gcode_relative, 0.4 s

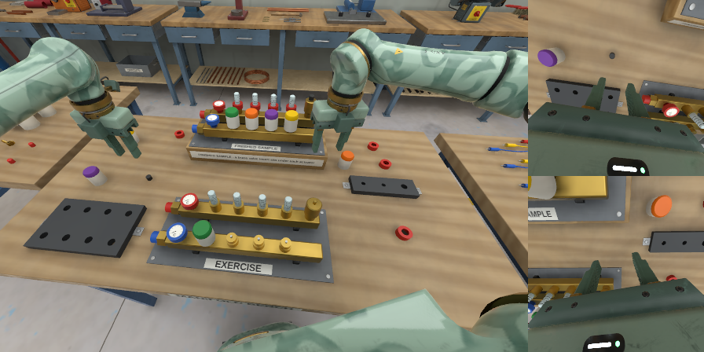R 484 -276 1029, 0 1 -100, -12 -99 -1, 56. L 594 235 1024, 1 1 -100, -40 -92 -1, 37. Base. Head -14 50. Camera 137 -18 1381, 62 -15 -77, -24 -97 0

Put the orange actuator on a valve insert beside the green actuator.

T1 G91 G1 X29.7 Y-74.1 Z-35.5 A-0.1 B0.4 C6.9 S56.0
